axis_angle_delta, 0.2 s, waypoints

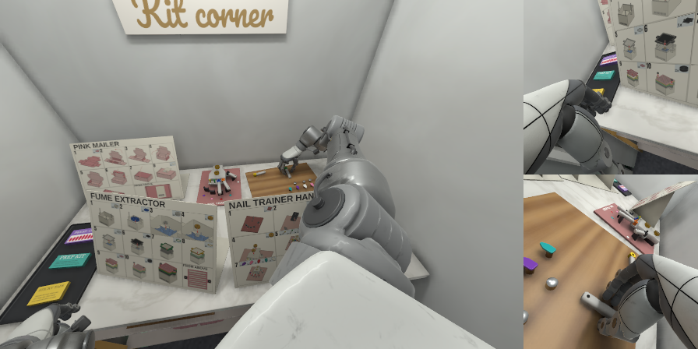R 440 -752 26, 0 0 -100, 65 76 0, 28, tips 15 29 135, 25 73 136, 7 72 136, -11 44 71. L 469 134 133, 0 0 -100, -100 0 0, 104, tips 9 10 133, 25 -112 135, 6 -113 135, -11 -113 131. Base. Head -53 41. Camera 105 -71 660, 45 -60 -66, -80 -61 0

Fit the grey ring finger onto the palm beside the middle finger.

right position: 0.0 0.0 -0.3; rotation: 0.04 -0.75 0.66 0.8; gripper: 1.6; thumb: 0.1 0.6 0.0; index: 0.0 -0.6 0.0; middle: 0.0 -0.6 0.0; ring: 0.0 0.0 -0.1
left position: 0.0 0.0 0.0; rotation: -0.63 -0.78 0.05 0.1
base: 0.0 0.0 0.0
head: 0.1 0.0
